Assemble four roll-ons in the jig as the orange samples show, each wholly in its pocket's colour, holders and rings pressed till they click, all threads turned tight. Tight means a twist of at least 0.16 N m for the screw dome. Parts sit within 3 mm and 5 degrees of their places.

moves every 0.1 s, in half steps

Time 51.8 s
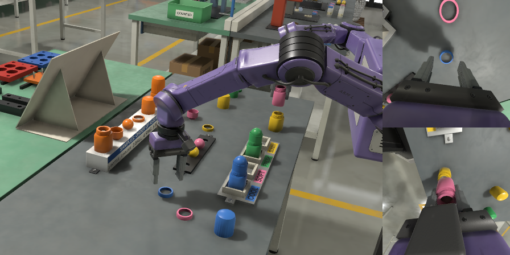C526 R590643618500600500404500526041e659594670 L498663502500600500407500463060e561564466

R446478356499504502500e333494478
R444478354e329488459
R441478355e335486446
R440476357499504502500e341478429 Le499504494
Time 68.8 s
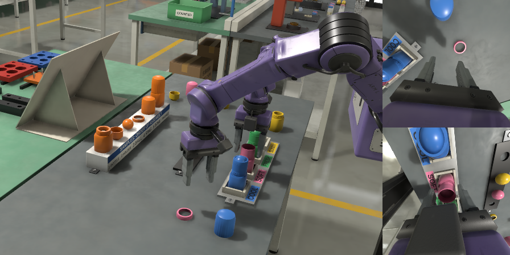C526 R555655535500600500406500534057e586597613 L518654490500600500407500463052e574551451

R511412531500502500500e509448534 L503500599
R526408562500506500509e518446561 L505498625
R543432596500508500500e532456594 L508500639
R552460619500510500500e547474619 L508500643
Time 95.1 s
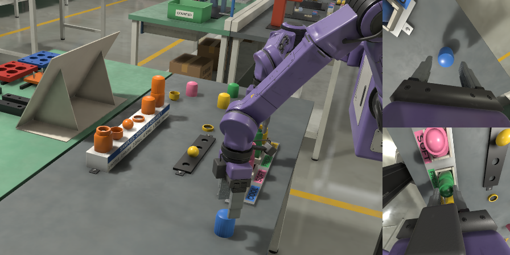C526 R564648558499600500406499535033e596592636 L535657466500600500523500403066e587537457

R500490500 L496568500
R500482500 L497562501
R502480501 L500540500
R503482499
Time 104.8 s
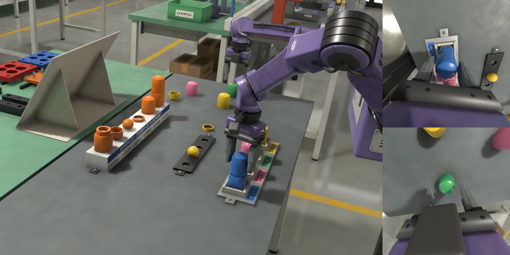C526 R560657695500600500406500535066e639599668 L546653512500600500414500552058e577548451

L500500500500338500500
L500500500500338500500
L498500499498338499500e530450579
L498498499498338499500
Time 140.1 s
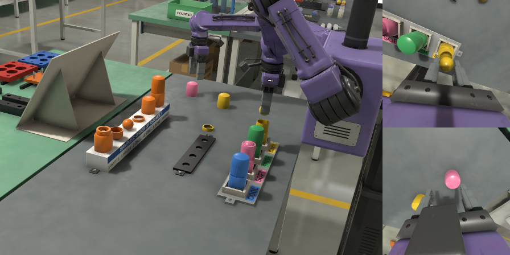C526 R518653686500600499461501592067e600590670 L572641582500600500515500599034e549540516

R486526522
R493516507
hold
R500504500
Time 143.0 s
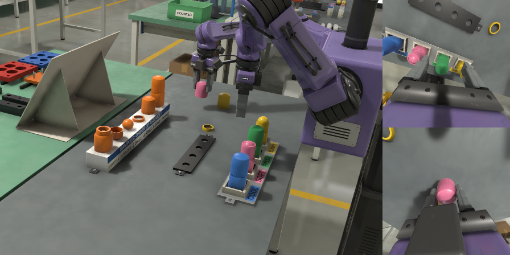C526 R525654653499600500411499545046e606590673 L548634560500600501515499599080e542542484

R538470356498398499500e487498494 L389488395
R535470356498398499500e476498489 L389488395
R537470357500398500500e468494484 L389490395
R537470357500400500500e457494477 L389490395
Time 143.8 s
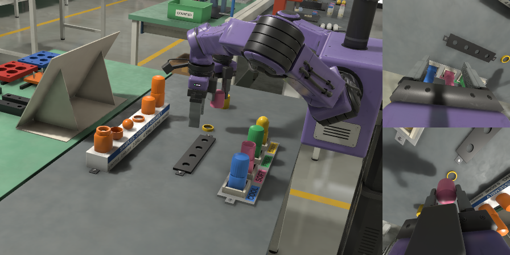C526 R536645610500600500416500446046e595588667 L515630530501600501515499599080e544556452

R539470358500402500500e427496443 L417506423
R539470358500402500500e424498434 L436518437
R539470358500402500500e423496427 L459522460
R538472360498400499500e424498418 L478522479
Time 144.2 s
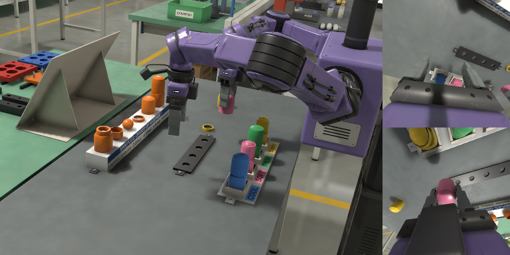C526 R542640588500600501456500410046e583587658 L502632518501600500515499599080e544561446

R536472359498400499500e425502409
R538472360498400499500e430506402 L498508499
R536470359497402501500e433508390
R538470360499402502500e441506386
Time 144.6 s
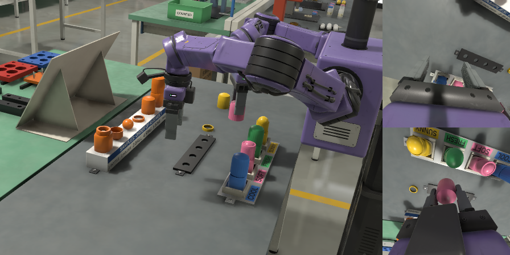C526 R548635563500600501517500401046e571588642 L500634516500600500515500599080e544562446

R536474364499402502500e448510381
R535480372499402502500e458520385
R529494392498412499500e469530397
R523506417498426499500e480536420 Le499504497
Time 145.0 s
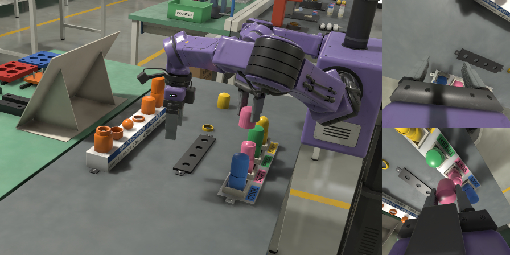C526 R553632542500600501565501424046e564590624 L500634516500600500515500599080e544562446

R514514449497450501500
R506516475
R503512492
R501508498500498500500
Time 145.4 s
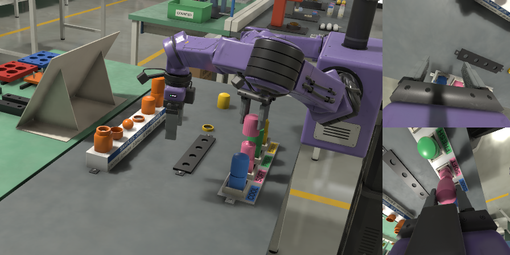C526 R555634535500600500580500440046e562594618 L500634516500600500515500599080e544563446

hold
R500502500
hold
hold
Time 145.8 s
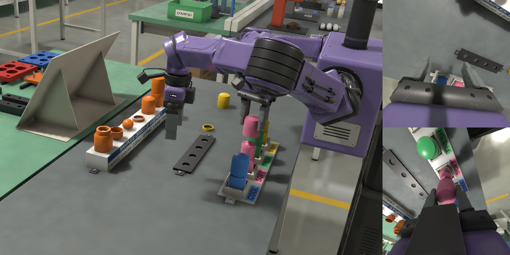C526 R555635535500600500580500440046e562594618 L500634516500600500515500599080e544563446

R502518501
R503536499
R501548498
R500550500
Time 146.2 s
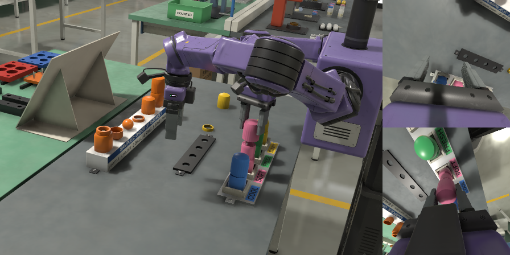C526 R555639535500600500580500440046e562597618 L500634516500600500515500599080e544563446

R500552500e503542502
R500556500e505548503
R502558501e506548502
R500554500500508500500e506540502
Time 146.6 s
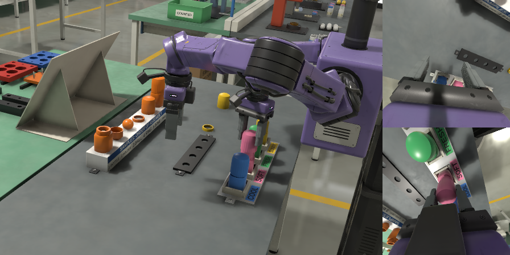C526 R555648535500600500580500440046e563604618 L500634516500600500515500599080e544563446

R500538500500550500500e502510504
R500522500500598500500e498478503
R499508502500636500500e495452504
R501508503500654500500e495440504
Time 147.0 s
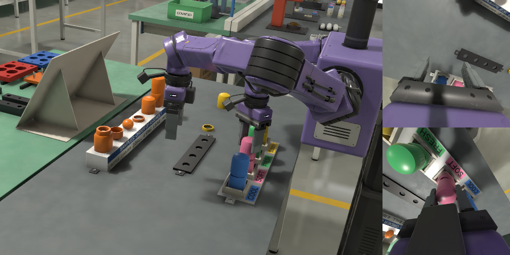C526 R555652535500600500550500414046e563603618 L500634516500600500515500599080e544562446

R501506503500660500500e495434504
R501506503500662500500e498430499
R501506503501662498500e501434498 Le502498501
R502506504501664498500
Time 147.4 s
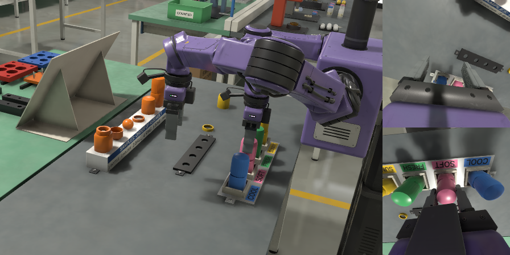C526 R555652535500600500466500406046e563592619 L500634516500600500515500599080e544563446

R503506502501664498500e504434493
R503506502501664498500
R503506502501664498500e509436487
R503506499501662498500
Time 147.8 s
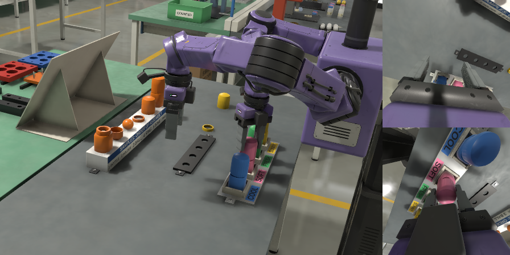C526 R555652535500600499406499467046e564581618 L500634516500600500515500599080e544562446

R503506499501662498500e515430476
R503506499501662498500e518428471
R503506499501664498500
R503506499499664497500e524430466
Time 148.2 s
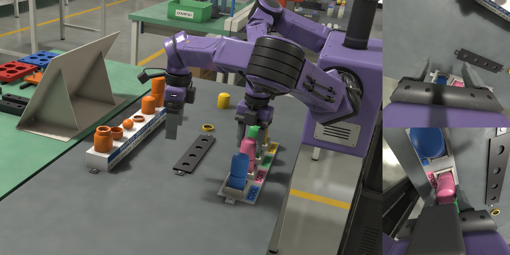C526 R555652535499600500415499552046e566569614 L500634516500600500515500599080e544562446

R503506499499664497500
R503506499499664497500e529436459
R503506499499664497500
R501506498499664497500e537438450
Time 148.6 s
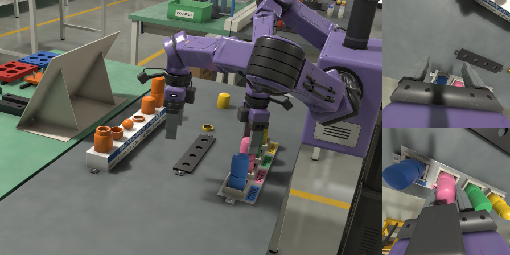C526 R555652535499600500487500599046e571558608 L500634516500600500515500599080e544562446

R501506498499664497500
R500506500499656497500e532458458
R500506500500614500500e519478474
R500506500500566500500
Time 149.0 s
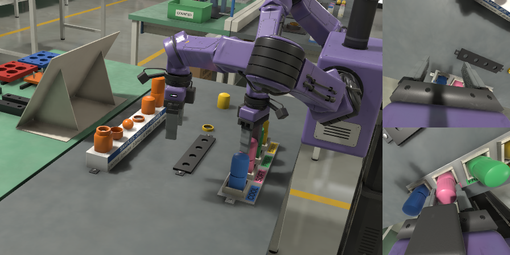C526 R555652535500600500558500581046e577550601 L500634516500600500515500599080e544562446

hold
hold
hold
hold
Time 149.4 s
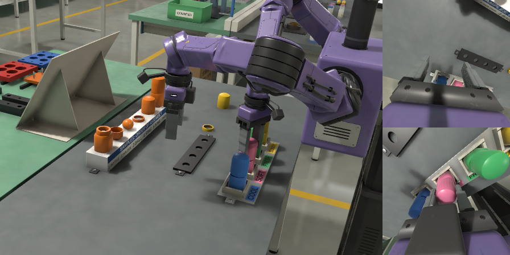C526 R555652535500600500573500569046e577550601 L500634516500600500515500599080e544562446

R502506501500500500512
hold
R500504500
hold
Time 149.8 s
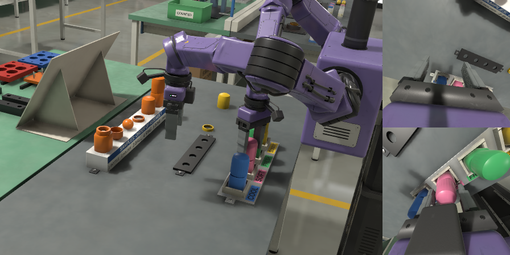C526 R555653535500600500573500569058e577550601 L500634516500600500515500599080e544562446

R500498500500474500500
R500498500500426500500e477528525
R500500500500382500500
R500500500500354500500e459562549
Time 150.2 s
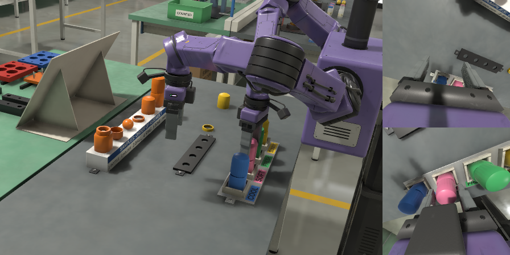C526 R555653535500600500549500587058e574553603 L500634516500600500515500599080e544562446

R499500502500344500500
R499500502500340500500e462574547
R499500502499338502500
R499500502499338502500e469578537
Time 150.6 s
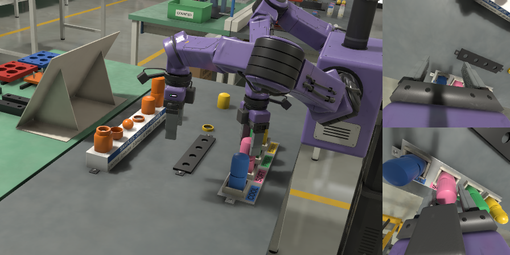C526 R555653535500600500466500594058e568564611 L500634516500600500515500599080e544562446

R497500501499338502500
R500500500500338500500e477576528
R500500500502338501500e481574521
R500502500502340501500
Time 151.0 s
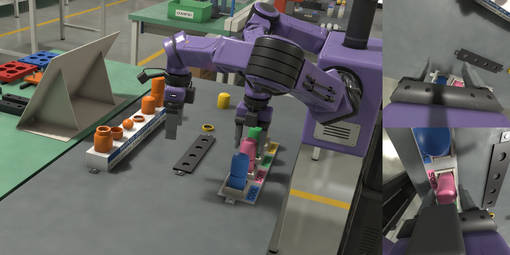C526 R555653535500600500402500522058e565576616 L500634516500600500515500599080e544562446

R500500500499340502500e489570514
R500500500499340502500e491570513
R500500500500338500500e493574515
R500502500500338500500
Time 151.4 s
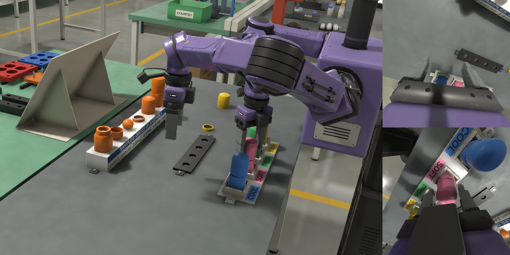C526 R555653535500600500421500438058e563587618 L500634516500600500515500599080e544562446

R500500500500338500500e498572503
R500502500499338502500
R500500500499338502500e503572499
R499500502499338502500
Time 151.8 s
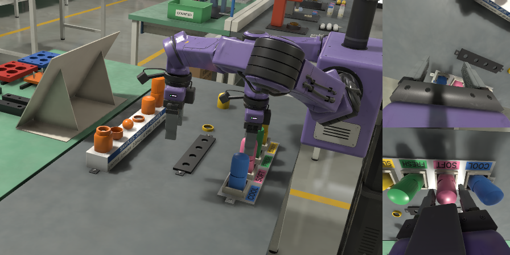C526 R555653535500600500498500400058e563598619 L500634516500600500515500599080e544562446

R502500501499338502500e508570495
R502500501500338500500
R500502500500366500500e509556494
R500500500500412500500
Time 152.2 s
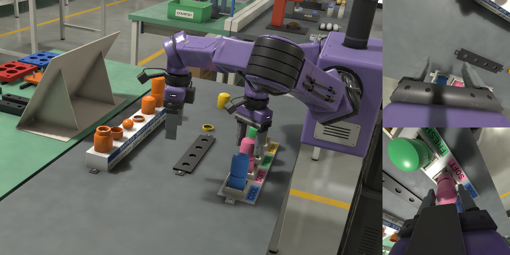C526 R555653535500600500572500431058e564608618 L500634516500600500515500599080e544562446

R500500500499458502481
hold
hold
hold
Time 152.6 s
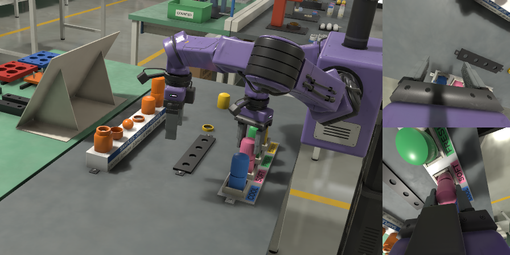C526 R555653535500600500580500440046e564610618 L500634516500600500515500599080e544562446

R500500500500528500500
R500500500501574498491e494472501
R500502500501620498500
R500502500500646500500e492446505
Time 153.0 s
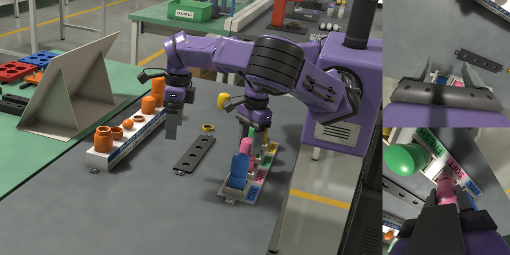C526 R555653535500600500559500419046e564607618 L500634516500600500515500599080e544562446

R500502500500658500500
R500502500500660500500e495438504
R500502500501662498500e496438500
R500502500501662498500
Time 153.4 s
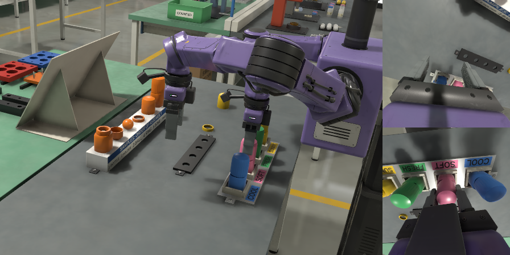C526 R555653535500600500466500406046e563596619 L500634516500600500515500599080e544562446

R500502500501662498500e501434498
R500502500500662500500
R500502500500662500500e505434492
R500502500501662498500
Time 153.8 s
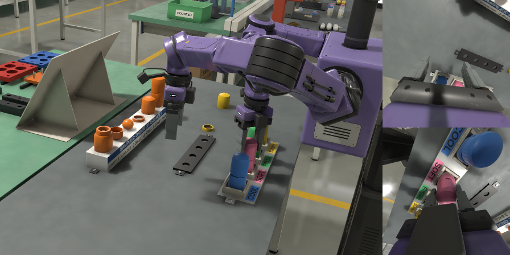C526 R555653535500600500405500468046e563585618 L500634516500600500515500599080e544562446

R500504500501662498500e510436485
R502504501501662498500
R502504501501662498500e515434481
R502504501499662497500
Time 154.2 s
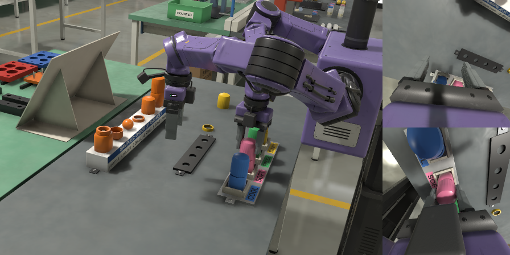C526 R555653535500600500410500543046e565574615 L500634516500600500515500599080e544562446

R502504501499662497500e520434473
R502504501498662499500e523434467
R503504499501662498500
R503504499501662498500e532434458
